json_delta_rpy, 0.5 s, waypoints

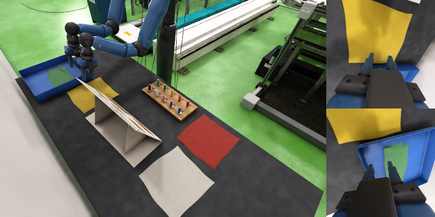R 602 -37 112, 26 2 -97, 96 10 26, 41. L 585 134 112, 26 2 -97, 96 10 26, 39. Base. Camera 753 1059 786, -42 -51 -75, -79 61 3

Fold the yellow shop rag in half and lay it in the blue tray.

{"right": {"position": {"x": 2.2, "y": 88.0, "z": -30.2}, "rotation": {"roll": -1.1, "pitch": 12.0, "yaw": -0.7}, "grip": 0.47}, "left": {"position": {"x": 3.0, "y": 88.4, "z": -30.3}, "rotation": {"roll": -0.9, "pitch": 12.0, "yaw": -0.5}, "grip": 0.45}}
